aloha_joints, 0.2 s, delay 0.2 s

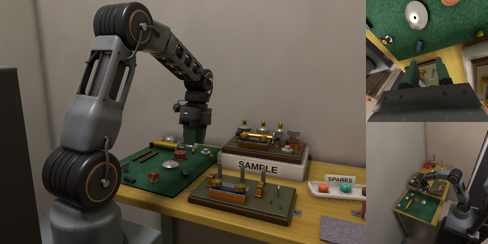R joints 6 19 101 -1 69 99, 472 -46 972, -16 0 -99, 95 -25 -16, 38. Torso joints 450. Base. Camera -324 -426 1261, 86 45 -25, 46 -89 -1
[0.102, 0.334, 1.769, -0.019, 1.202, 1.734, 0.41, 0.450, 0.000, 0.000, 0.000]

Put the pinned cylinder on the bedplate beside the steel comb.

[-0.068, 0.556, 1.440, 0.023, 1.375, 1.795, 0.41, 0.450, 0.000, 0.000, 0.000]
